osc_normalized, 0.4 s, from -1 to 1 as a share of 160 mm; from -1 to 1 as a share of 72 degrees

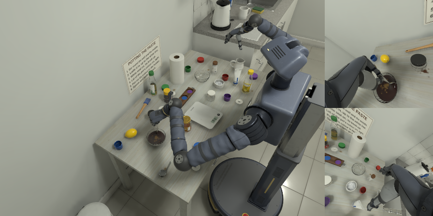R 441 -440 1107, 0 0 -100, 98 -21 0, 96, tips 15 -12 123, 21 106 124, 4 106 125, -13 107 122, -28 104 102. L 589 247 898, 14 -2 -99, -78 -62 -9, 0, tips 15 -39 123, 17 -50 125, 7 -45 63, -10 -43 56, -22 -42 51. Base. Camera -18 872 1957, 45 -51 -73, -80 -59 -7

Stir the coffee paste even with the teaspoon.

[0.000, 0.000, 0.000, 0.000, 0.000, 0.000, -1.00, 0.000, 0.000, 0.000, 0.000, 0.000, 0.000, 0.000, 0.000, 0.000, 0.000, 0.000, 0.000, 0.000, 0.000, 0.000, -0.193, 0.127, 0.015, 0.005, 0.176, -0.006, 1.00, 0.000, 0.000, 0.000, 0.000, 0.000, 0.000, 0.000, 0.000, 0.000, 0.000, 0.000, 0.000, 0.000, 0.000, 0.000, 0.000, 0.000, 0.000]
